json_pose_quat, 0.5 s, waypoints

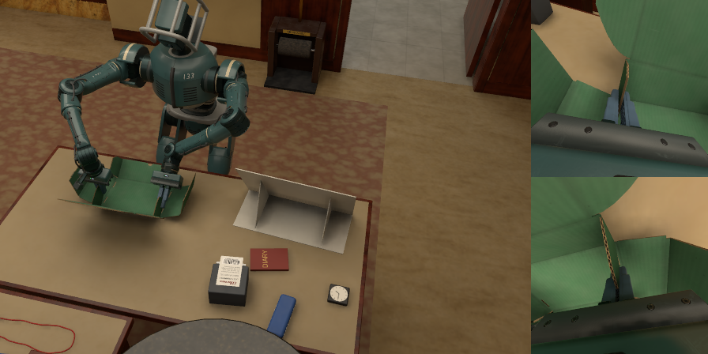R 547 -154 56, -13 -1 -99, 3 -100 1, 2. L 548 86 49, 85 3 -53, 3 -100 0, 6. Base. Camera 1647 741 1470, -68 -16 -72, -25 97 2
{"right": {"position": [0.547, -0.154, 0.056], "rotation": [0.006, 0.998, 0.016, -0.066], "gripper": 0.002}, "left": {"position": [0.548, 0.086, 0.049], "rotation": [0.007, -0.874, -0.014, -0.485], "gripper": 0.006}, "base": [0.000, 0.000, 0.000]}

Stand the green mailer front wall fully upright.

{"right": {"position": [0.547, -0.153, 0.055], "rotation": [0.003, 0.998, 0.017, -0.065], "gripper": 0.000}, "left": {"position": [0.518, 0.098, 0.078], "rotation": [0.009, -0.906, -0.012, -0.422], "gripper": 0.045}}
